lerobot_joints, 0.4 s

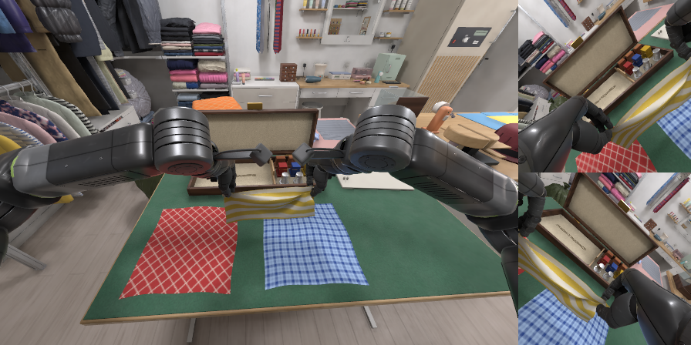R joints 93 47 -59 124 66 -99 62, 472 -158 958, -1 0 -100, 99 11 -1, 0, tips 16 37 123, 17 52 123, 7 45 63, -10 43 56, -22 42 51. L joints 106 31 -77 118 67 -95 77, 474 55 958, -1 0 -100, -99 11 1, 0, tips 16 -42 123, 24 -54 126, 6 -52 123, -11 -43 56, -22 -42 51. Torso joints 179. Base. Head -3 30. Camera 170 -6 1270, 77 -4 -64, -5 -100 1
{"right_j1.pos": 92.6, "right_j2.pos": 46.5, "right_j3.pos": -59.5, "right_j4.pos": 124.1, "right_j5.pos": 65.6, "right_j6.pos": -99.3, "right_j7.pos": 62.1, "right_grip.pos": 0, "right_thumb_x.pos": 15.5, "right_thumb_y.pos": 37.4, "right_thumb_z.pos": 123.4, "right_index_x.pos": 16.8, "right_index_y.pos": 52.4, "right_index_z.pos": 123.3, "right_middle_x.pos": 6.7, "right_middle_y.pos": 45.3, "right_middle_z.pos": 62.6, "right_ring_x.pos": -10.4, "right_ring_y.pos": 42.7, "right_ring_z.pos": 55.8, "right_little_x.pos": -22.0, "right_little_y.pos": 42.1, "right_little_z.pos": 50.7, "left_j1.pos": 106.4, "left_j2.pos": 31.4, "left_j3.pos": -76.9, "left_j4.pos": 118.2, "left_j5.pos": 66.7, "left_j6.pos": -94.8, "left_j7.pos": 77.1, "left_grip.pos": 0, "left_thumb_x.pos": 16.2, "left_thumb_y.pos": -41.5, "left_thumb_z.pos": 122.6, "left_index_x.pos": 23.5, "left_index_y.pos": -53.9, "left_index_z.pos": 125.8, "left_middle_x.pos": 5.6, "left_middle_y.pos": -52.4, "left_middle_z.pos": 123.1, "left_ring_x.pos": -10.5, "left_ring_y.pos": -42.9, "left_ring_z.pos": 56.0, "left_little_x.pos": -22.1, "left_little_y.pos": -42.1, "left_little_z.pos": 51.4, "t1.pos": 179.0, "forward.pos": 0.0, "left.pos": 0.0, "turn_left.pos": 0.0, "pan.pos": -2.9, "tilt.pos": 30.0}

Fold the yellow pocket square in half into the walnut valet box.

{"right_j1.pos": 94.1, "right_j2.pos": 35.8, "right_j3.pos": -63.0, "right_j4.pos": 115.4, "right_j5.pos": 60.7, "right_j6.pos": -99.6, "right_j7.pos": 63.1, "right_grip.pos": 0, "right_thumb_x.pos": 16.7, "right_thumb_y.pos": 53.9, "right_thumb_z.pos": 117.2, "right_index_x.pos": 19.2, "right_index_y.pos": 39.1, "right_index_z.pos": 117.2, "right_middle_x.pos": 6.6, "right_middle_y.pos": 44.5, "right_middle_z.pos": 63.1, "right_ring_x.pos": -10.6, "right_ring_y.pos": 42.8, "right_ring_z.pos": 55.8, "right_little_x.pos": -21.2, "right_little_y.pos": 41.3, "right_little_z.pos": 51.2, "left_j1.pos": 105.4, "left_j2.pos": 39.5, "left_j3.pos": -77.0, "left_j4.pos": 115.2, "left_j5.pos": 66.9, "left_j6.pos": -89.4, "left_j7.pos": 67.4, "left_grip.pos": 0, "left_thumb_x.pos": 17.4, "left_thumb_y.pos": -55.2, "left_thumb_z.pos": 117.2, "left_index_x.pos": 21.0, "left_index_y.pos": -42.8, "left_index_z.pos": 121.4, "left_middle_x.pos": 5.5, "left_middle_y.pos": -47.7, "left_middle_z.pos": 120.5, "left_ring_x.pos": -10.7, "left_ring_y.pos": -43.2, "left_ring_z.pos": 55.7, "left_little_x.pos": -21.7, "left_little_y.pos": -42.1, "left_little_z.pos": 51.3, "t1.pos": 178.6, "forward.pos": 0.0, "left.pos": 0.1, "turn_left.pos": 0.0, "pan.pos": -2.9, "tilt.pos": 30.0}
